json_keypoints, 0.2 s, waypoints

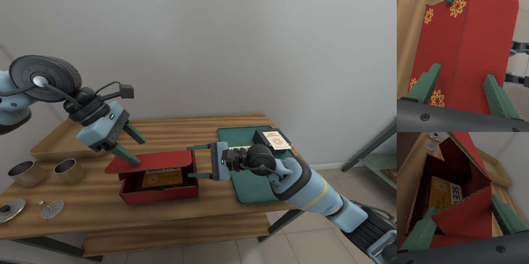R 479 -8 141, 26 92 -28, 74 0 67, 75. L 459 134 234, 0 -42 -91, -100 -3 1, 64. Base. Camera 206 -8 499, 76 -7 -64, -9 -100 0
{"right": {"points": [447.4, -118.8, 175.1, 443.4, -7.8, 109.4, 513.7, -8.1, 173.3]}, "left": {"points": [458.6, 184.8, 342.5, 417.1, 133.3, 233.9, 501.2, 135.4, 233.3]}, "base": [0.0, 0.0, 0.000]}

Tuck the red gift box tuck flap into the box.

{"right": {"points": [447.6, -119.1, 175.5, 444.1, -7.6, 111.6, 512.7, -8.2, 173.6]}, "left": {"points": [460.0, 185.2, 313.3, 418.7, 134.9, 204.5, 500.8, 134.6, 204.4]}, "base": [0.2, 0.0, 0.000]}
